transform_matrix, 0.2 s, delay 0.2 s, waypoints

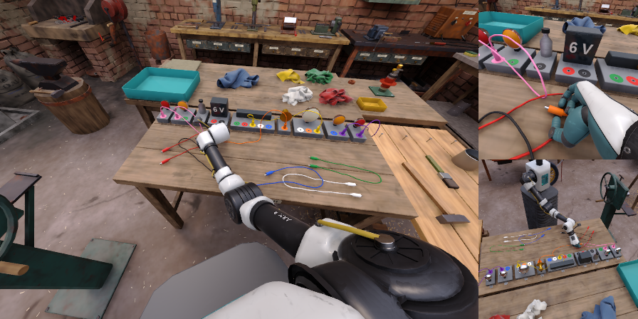R 729 -138 798, 32 41 -85, 79 -61 0, 11, tips 17 29 107, 18 66 108, 6 44 74, -10 40 66, -21 39 61. Base. Camera 100 -34 1391, 57 -27 -77, -39 -92 3
matrix: 0.522 0.789 0.325 0.729 0.672 -0.614 0.413 -0.138 0.525 0.003 -0.851 0.798; gripper: 0.011; thumb: 0.017 0.029 0.107; index: 0.018 0.066 0.108; middle: 0.006 0.044 0.074; ring: -0.010 0.040 0.066; little: -0.021 0.039 0.061
base: 0.000 0.000 0.000

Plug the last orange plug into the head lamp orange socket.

matrix: 0.521 0.790 0.324 0.729 0.669 -0.613 0.419 -0.137 0.530 -0.002 -0.848 0.795; gripper: 0.009; thumb: 0.017 0.032 0.106; index: 0.018 0.063 0.108; middle: 0.006 0.043 0.074; ring: -0.010 0.041 0.065; little: -0.021 0.040 0.060
